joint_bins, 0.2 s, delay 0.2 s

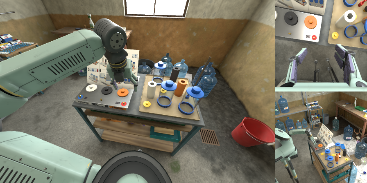R joints -75 110 59 125 64 90 -50, 599 3 235, 22 -10 -97, -16 -98 6, 84. Torso joints 585. Camera 237 -10 557, 70 -9 -70, -12 -99 0

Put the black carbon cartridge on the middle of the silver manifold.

154 124 134 121 149 125 119 178 128
